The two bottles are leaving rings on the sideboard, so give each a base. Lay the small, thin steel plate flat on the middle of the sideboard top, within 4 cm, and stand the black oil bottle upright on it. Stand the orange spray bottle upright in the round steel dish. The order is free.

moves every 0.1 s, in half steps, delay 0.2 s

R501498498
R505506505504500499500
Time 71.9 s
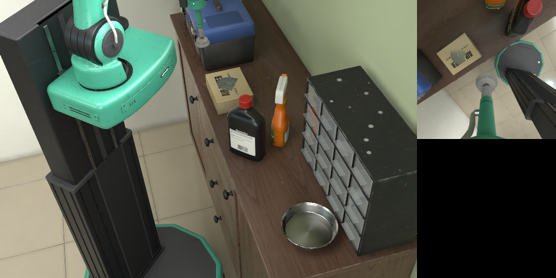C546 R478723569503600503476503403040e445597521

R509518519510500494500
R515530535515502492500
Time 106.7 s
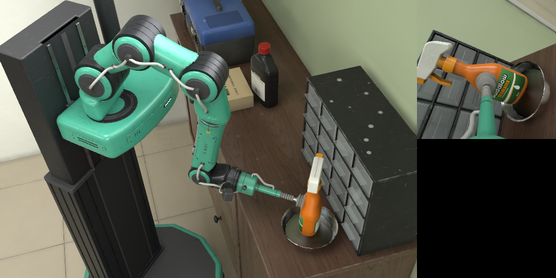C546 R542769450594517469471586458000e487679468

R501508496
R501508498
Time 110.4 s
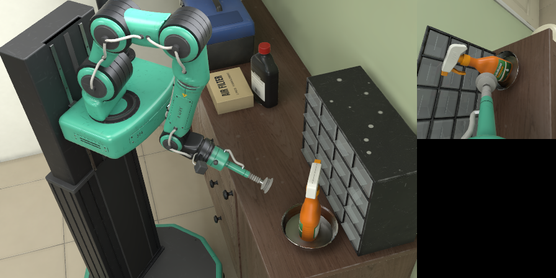C546 R520760457585546473447578465040e477651470

hold
hold
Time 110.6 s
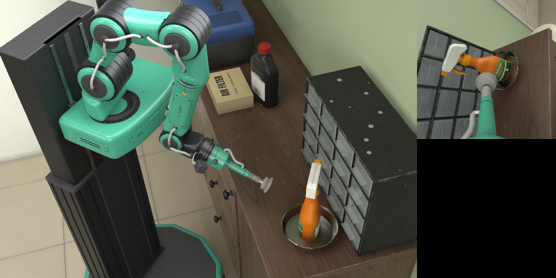C546 R520760457585546473447577466040e477651470

hold
hold
R496498499
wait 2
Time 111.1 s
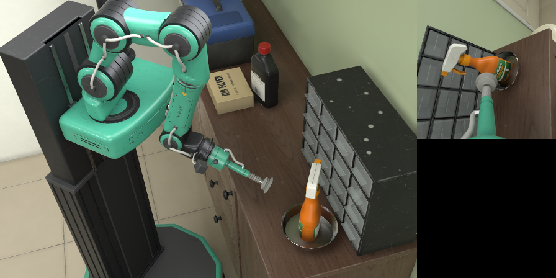C546 R520760457585546472447578466040e477651470

R499500498
hold
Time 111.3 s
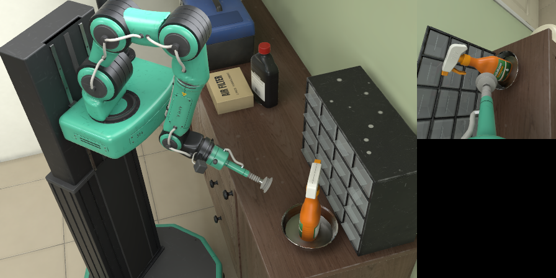C546 R520759457585546472447578466040e477651470

hold
hold
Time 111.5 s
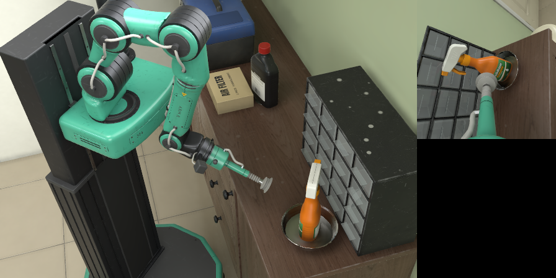C546 R520760457585546472447578466040e477651470

hold
hold
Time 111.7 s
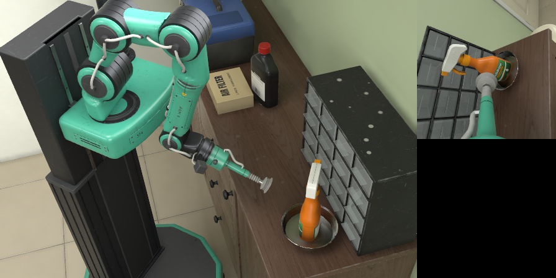C546 R520760457585546472447578466040e477651470

hold
hold
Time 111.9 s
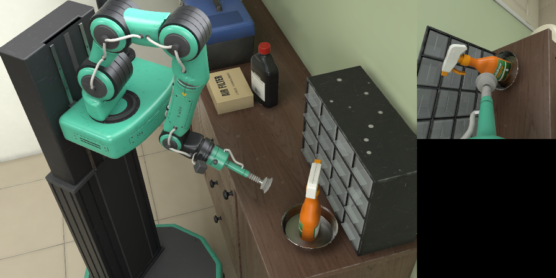C546 R520760457585546472447578466040e477651470

done
